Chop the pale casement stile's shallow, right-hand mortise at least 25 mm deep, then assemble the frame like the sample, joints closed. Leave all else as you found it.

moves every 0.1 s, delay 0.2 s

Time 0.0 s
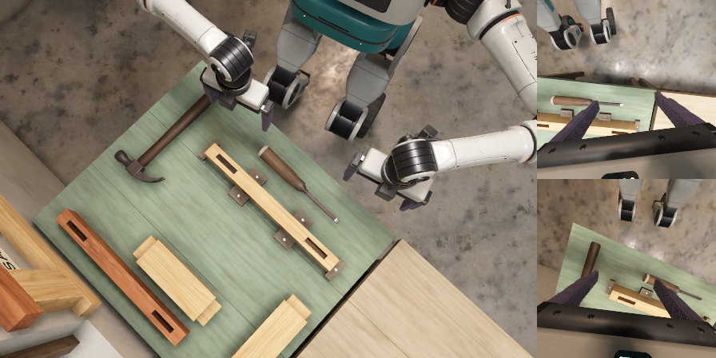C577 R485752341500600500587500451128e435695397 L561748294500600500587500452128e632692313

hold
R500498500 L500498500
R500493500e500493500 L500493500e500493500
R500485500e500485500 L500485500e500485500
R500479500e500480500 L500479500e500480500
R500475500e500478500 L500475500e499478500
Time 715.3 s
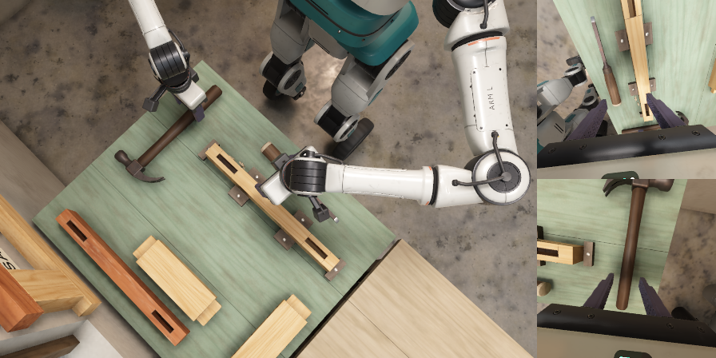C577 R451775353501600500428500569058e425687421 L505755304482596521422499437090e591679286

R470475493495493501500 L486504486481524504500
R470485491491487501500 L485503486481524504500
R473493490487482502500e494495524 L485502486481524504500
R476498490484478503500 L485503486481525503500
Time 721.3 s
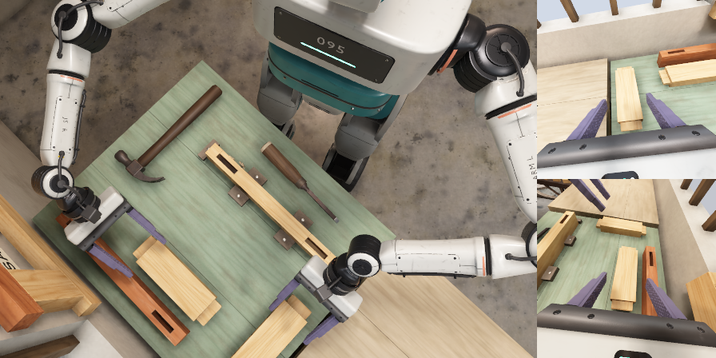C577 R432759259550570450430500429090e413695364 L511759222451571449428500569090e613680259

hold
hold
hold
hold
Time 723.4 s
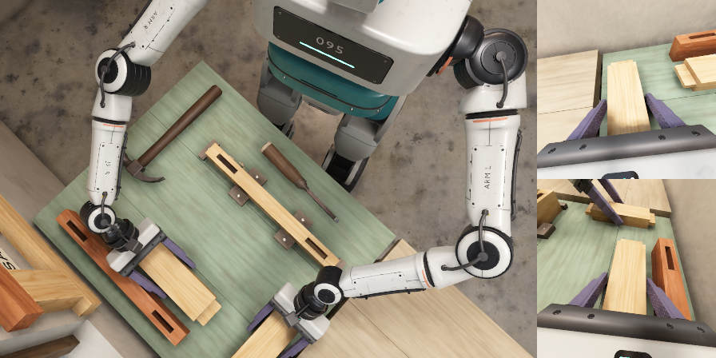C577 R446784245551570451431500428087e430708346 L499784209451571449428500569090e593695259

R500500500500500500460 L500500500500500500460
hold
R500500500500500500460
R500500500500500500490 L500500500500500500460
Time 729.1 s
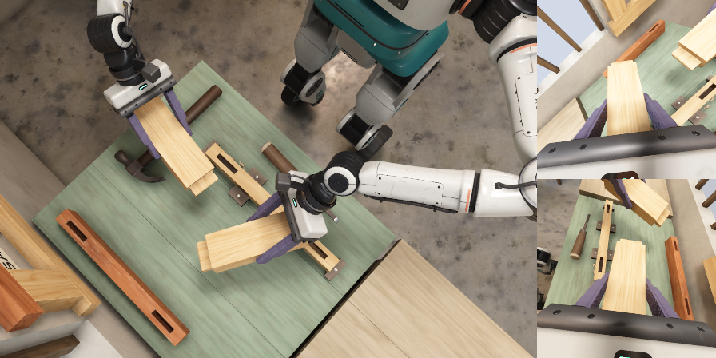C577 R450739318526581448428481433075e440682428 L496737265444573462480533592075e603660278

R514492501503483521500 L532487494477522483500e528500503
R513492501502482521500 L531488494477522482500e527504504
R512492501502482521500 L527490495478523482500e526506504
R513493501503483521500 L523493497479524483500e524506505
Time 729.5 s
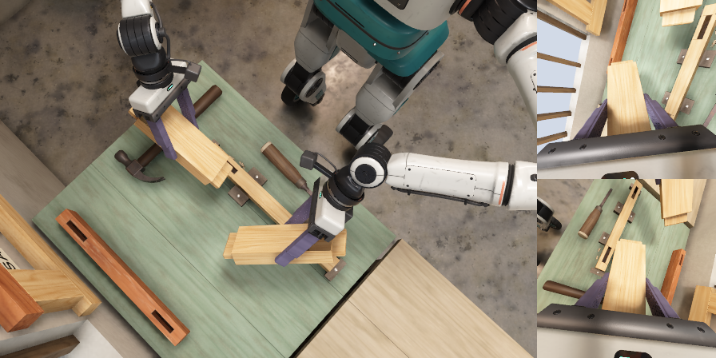C577 R456737318510590457458465416075e440675422 L510731262449573454522563575075e614656280

R513492500503483521500 L517497499480524483500e517504504
R513494499503482521500 L512502501481525482500e510506503
R512495498503482521500 L508503501482525481500e509506501
R512498498503482522500 L508504502482525482500
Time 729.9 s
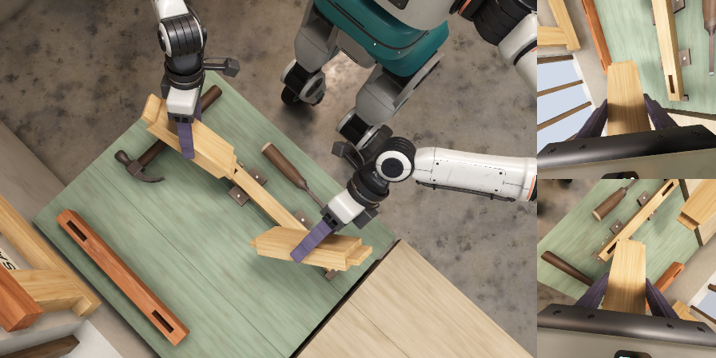C577 R461734319491592461496461408075e442669416 L521729261451571449562569537075e624659282

R513500497502482522500 L508504502482526482500e508504502
R514501497502483521500 L508504503482526482500e507505503
R513501497503483521500 L508503503482525482500e507507503
R513501496503483521500 L508503502482525482500e508505502
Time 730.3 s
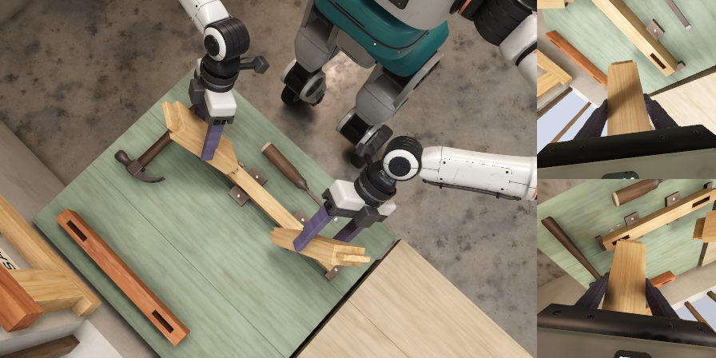C577 R467733317469586459538471412075e447663405 L525731261451571449586548484075e629661283

R513501496502483520500 L508505502483524483500e508506502
R513503497502485518500 L507506502485523484500e507507503
R509508498502490513500 L505511502488518488500e504507502
R505511498502494508500 L503512501492511492500e501505499
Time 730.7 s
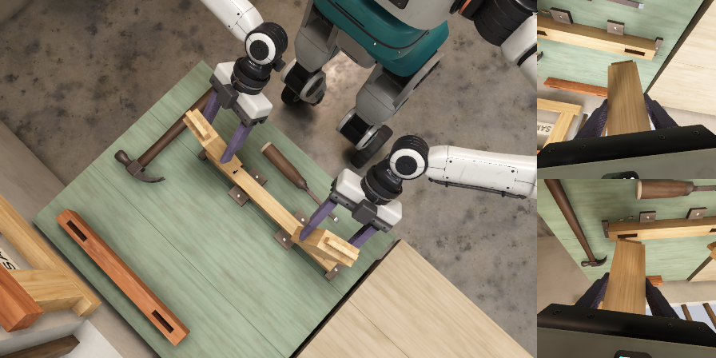C577 R472734315456576453563489423075e451660398 L528733262451571449583519447075e631663284

R502511500501497503500 L502512501496505496500e499507499
R501509501 L501510501499502499500
R501505501500500500500 L500504501
hold
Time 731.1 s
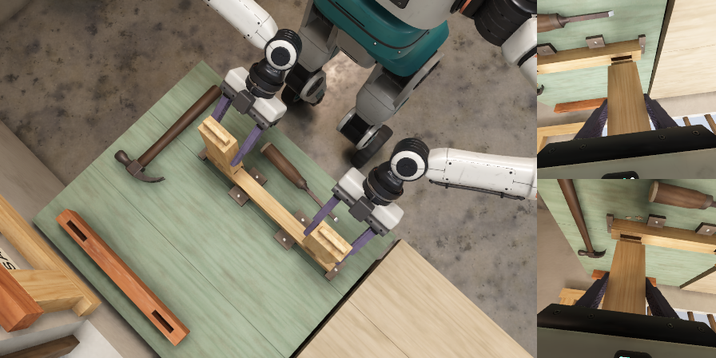C577 R475739315451571450572500430075e454663393 L529740263451571449572500431075e632667284

hold
hold
L500500500
R499501501499500501500 L500502500
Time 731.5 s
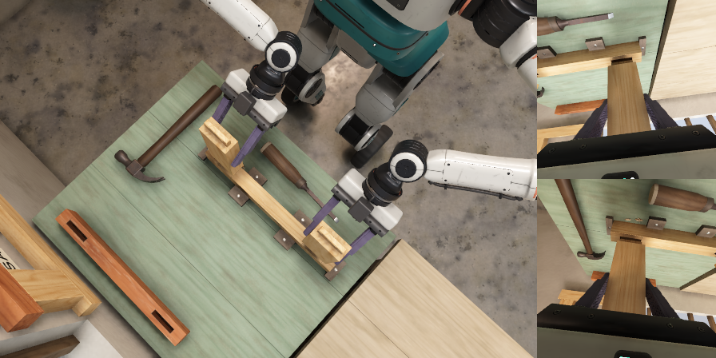C577 R475740315451571450572500431075e454663393 L529740263451571449572500431075e632667284

R498503501 L500503500
R498504501 L500504500
R499504500 L500504500
R500504500 L500504500
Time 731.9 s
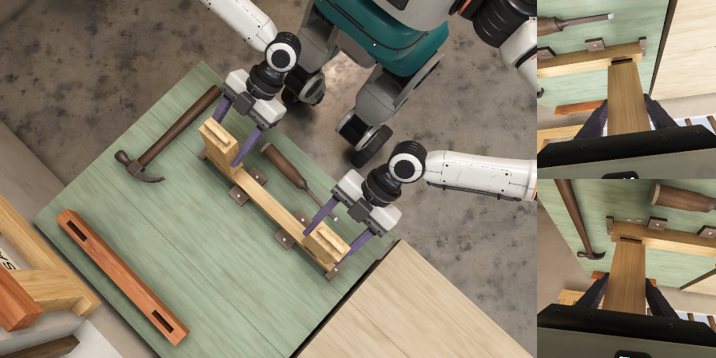C577 R474741315451571449572500431075e454664393 L529742263451571449572500431075e631667283

R500504500 L500504500
R500504500 L500504501499500500500
R500505500 L500504501
R500504500 L500504500
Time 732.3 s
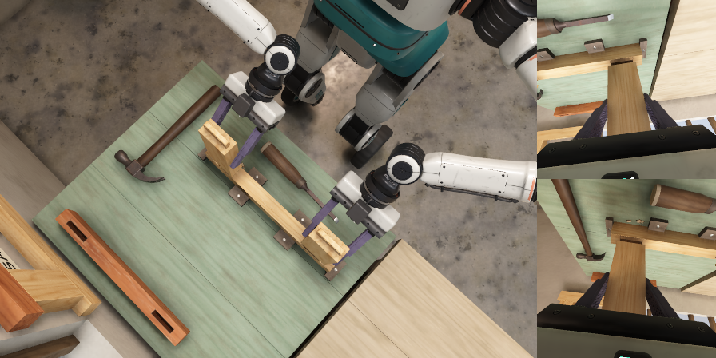C577 R474743315451571449572500431075e454665392 L529744262451571449572500431075e631668283

R500504500 L501504500
R500504500 L501504500
R500504501 L500504500
R500503501 L500504500
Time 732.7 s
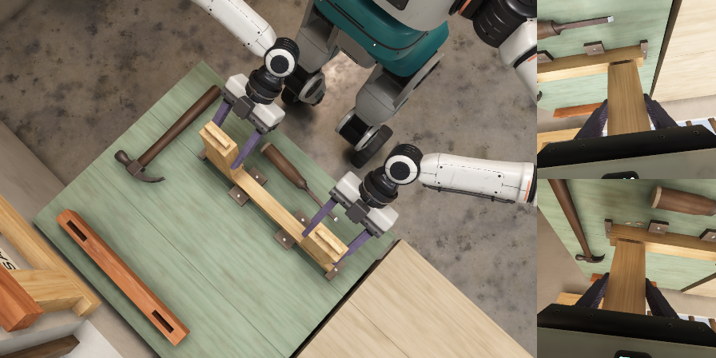C577 R474746315451571449572500431075e454667392 L529746263451571449572500431075e630669283

R500504500 L500504500
R500504500 L501504500
R500503500 L501503500
hold
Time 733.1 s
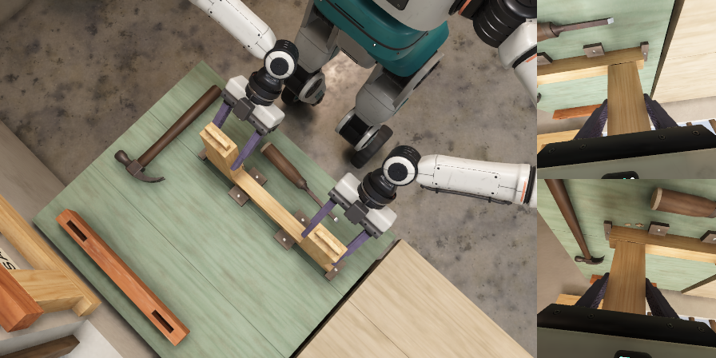C577 R474748315451571449572500431075e455668392 L529749262451571449572500431075e629670282

hold
R500499500 L500499500
hold
hold
hold
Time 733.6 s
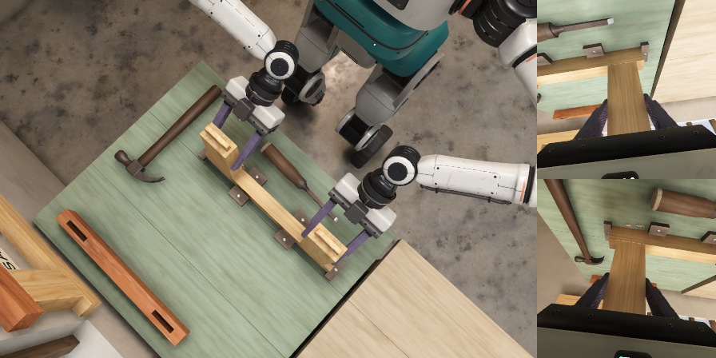C577 R474748315451571449572500431075e455668392 L529749262451571449572500431075e629670282

hold
hold
hold
hold
R500500500500500500523 L500500500500500500523
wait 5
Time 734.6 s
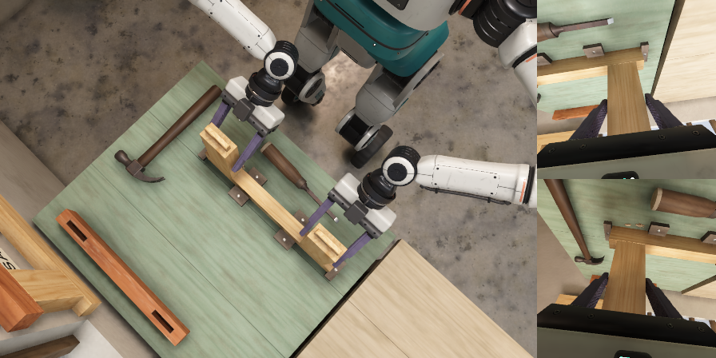C577 R474748314451571449572500431093e455668392 L529749262451571449572500431095e629670282

hold
R501496501501500499500 L501496501502500498500
R501491501503499497500 L502490501504500497500
R501481502506499494500 L502478501506499494500
R503470504508500492500 L503467503509499491500
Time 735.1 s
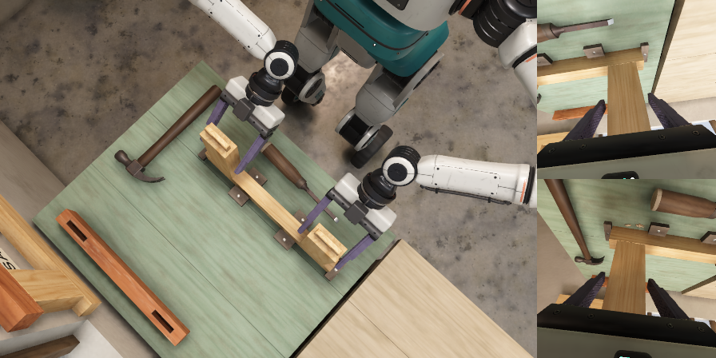C577 R474748315451571449572500431098e455668392 L529748263452572450572500431098e629669282

R504463504510500490500 L503460504511500489500
R504461504511500490500 L503457504511500489500
R504460503510500490500 L503456504511500489500
R503460503510500490500 L503456504512500489466e485473501
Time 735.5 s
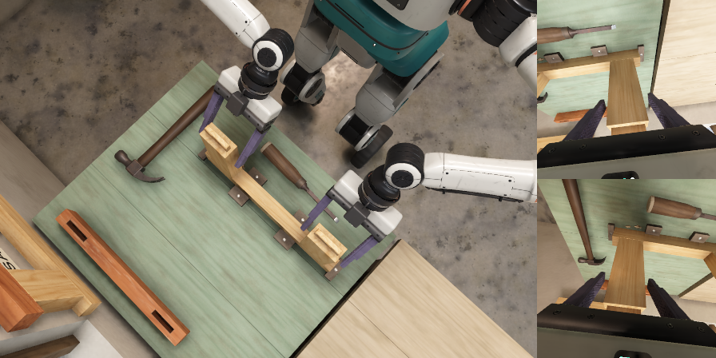C577 R475736316460582458572500431098e453658396 L530735264462583459573500431098e629662283

R501462504509502491500 L501461506514498491500
R499465505508504491466 L498467509516496493500
R495473509505508492500 L494476513520493496500
R489482513502514493500 L491485516524489499500
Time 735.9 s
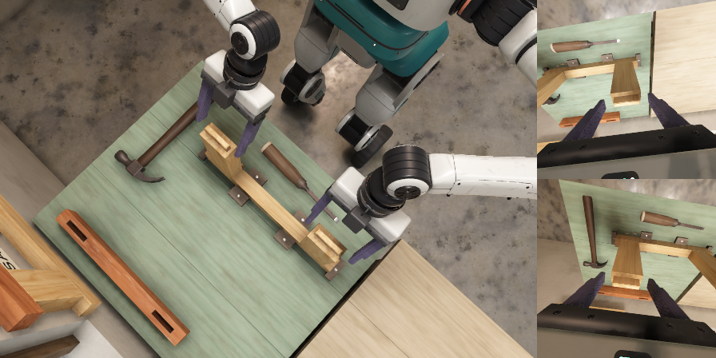C577 R477718318473592471572499430098e453650399 L531716265475594475573501432098e623651283

R484490517499520494500 L489491518526486501500
R480495519496524495500 L487493519527484502500
R479498521496526496500 L486492519528484503500
R479498521496526496500 L486492519528485503500
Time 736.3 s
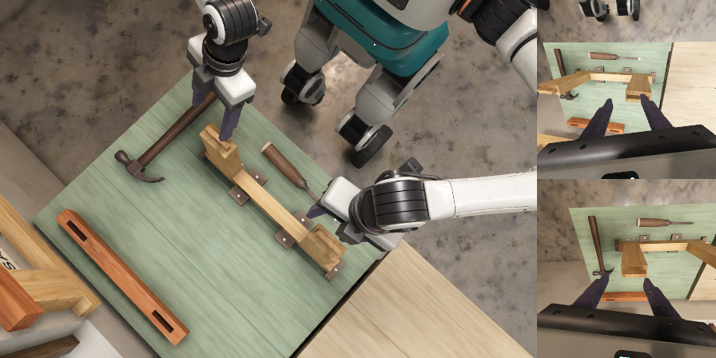C577 R472709323479596479556494417068e451647403 L528708272479598506583521448064e615648282

R479498520496526496500 L486491519528485502500
R479498521496526496500 L486490518528485502500
R479498521496526496500 L485490517527485502500e500510498
R479498521495526496500 L485489517527484502500
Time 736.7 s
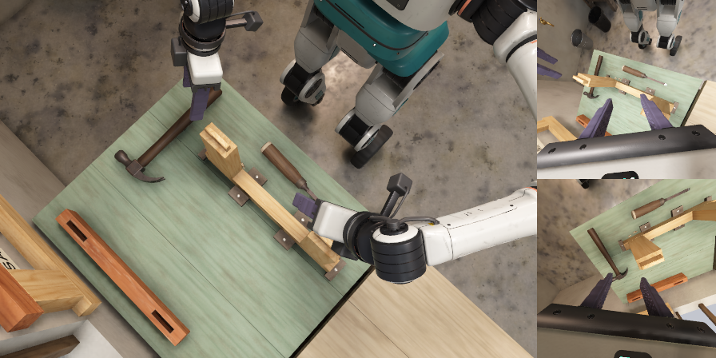C577 R462708333477596482513484402064e446647415 L521703282469584544591540487064e611654280

R479498521495525495500 L485488516528484503500
R479498521496525495500 L485488515528485503500
R480497520496526496500 L485488514528485503500
R480497520496526496500e497499522 L485488514528485502500
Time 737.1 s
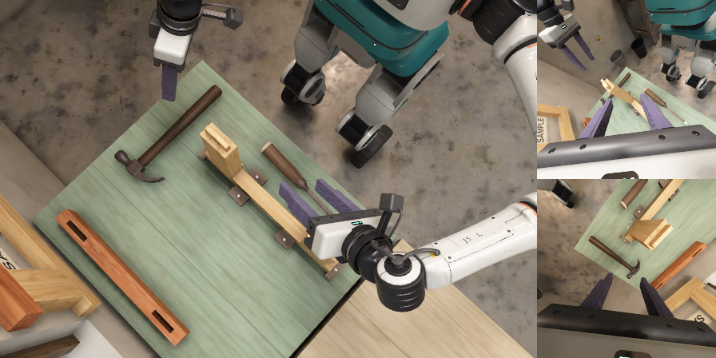C577 R454707342477596483478478405064e443648423 L515699288455563563588541522064e612659279

R480497521496526496500e498499521 L485487513528485502500
R479498521496526496500e498501521 L485487512527484503500
R480498520496524496500 L485488511526485503500
R482498518496523496500 L486489509525486502500
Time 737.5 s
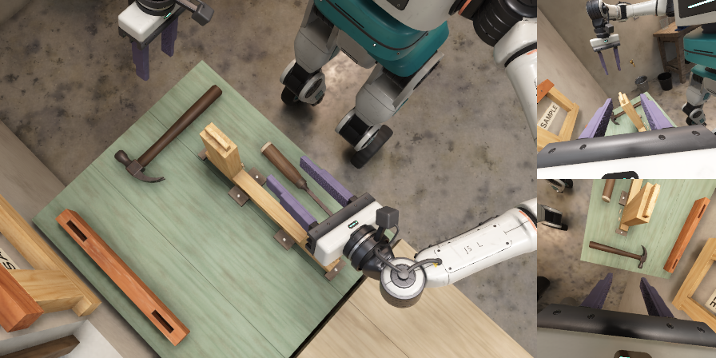C577 R445706351477596486441475423064e442648433 L508693294437531571578527557064e617667279

R486499514497518497500 L490491507520489502500
R490499510498512498500 L494495504513493501500
R495499505499506499500 L497497502507496501500
R498500501500502500500
